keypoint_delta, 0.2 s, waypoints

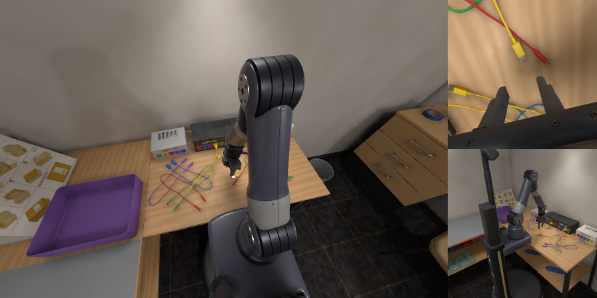R 32 679 384, -7 100 -3, 34 0 -94, 45. Base. Head -12 53. Camera 770, 0 80 61, 100 0 0

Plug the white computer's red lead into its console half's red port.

R515523454486500480542500520 B500500500
